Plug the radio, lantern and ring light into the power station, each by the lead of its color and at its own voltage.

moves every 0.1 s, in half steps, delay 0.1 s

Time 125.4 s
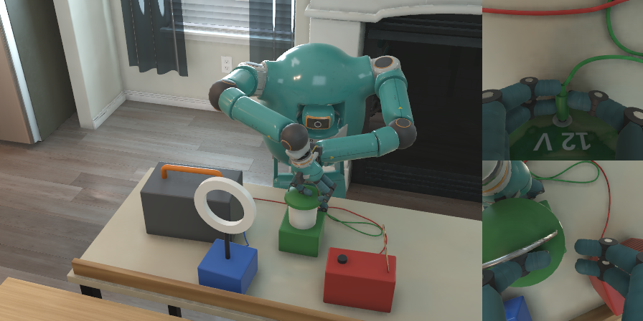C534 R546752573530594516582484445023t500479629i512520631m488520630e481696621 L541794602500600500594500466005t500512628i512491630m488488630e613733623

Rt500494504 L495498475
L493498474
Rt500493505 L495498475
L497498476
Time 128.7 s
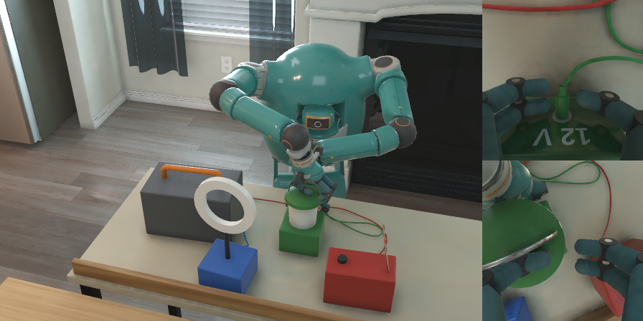C534 R547752574529594516582484445024t500479629i512520631m488520630e481696621 L541794601500600499594500466026t500522630i512479631m488479630e613732623

R497522496 L500486500
R496504496 L501474503
R491484495t500493506 L504462509500506500500
R481462497 L508458515499514502500
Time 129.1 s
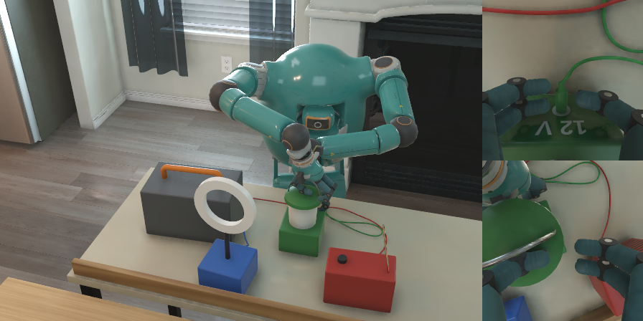C534 R546751573529594516582484445026t500477631i512520631m488520630e481696621 L542790602500600499594500465025t500521630i512480631m488480630e614731622

R466448510 L512460522498528504500
R448450523t500504497e451470527 L515472528496542504500
R426462536t500506495e429470538 L520484528495560506500
R408470545t500506495 L522496527493574505500
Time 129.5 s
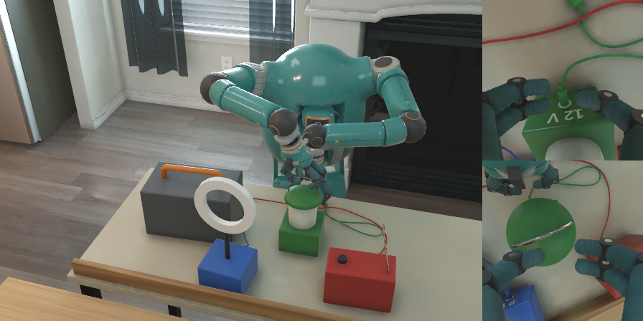C534 R537741576530594515582483445029t500474633i512520631m488520630e474691625 L544782607496600496582501443025t500521630i512480631m488480630e619727622

R400472552 L522500527491580504500
R395476557 L521506529492582503500
R394474559 L522504527493582501500
R394474559e424496571 L522502527494584499500
